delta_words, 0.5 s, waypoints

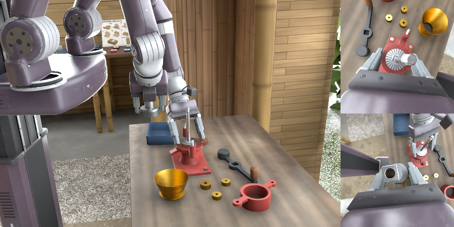R -73 306 897, -7 82 57, 99 1 12, 58. L 41 460 1002, 20 82 -54, -94 1 -33, 76. Base. Camera 552, -2 35 94, 100 5 0

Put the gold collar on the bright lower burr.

R up 1 close 11 L left 10 up 55 away 53 tipaway 0 B500500500
